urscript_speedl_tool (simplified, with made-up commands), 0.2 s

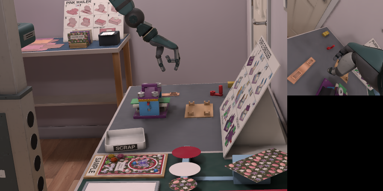R 66 461 1813, 3 100 -5, 100 -3 -5, 19, tips 15 23 124, 15 71 126, 7 43 74. Base. Camera 591, -2 30 95, 100 8 0

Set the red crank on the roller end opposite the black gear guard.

speedl(in_tool([0.017, 0.104, 0.003, -0.22, -0.39, -0.54]), a=5)
rq_move(204)
set_thumb([0.000, 0.000, 0.000])
set_index([0.000, 0.000, 0.000])
set_middle([0.000, 0.000, 0.000])
set_base([0.000, 0.000, 0.00])
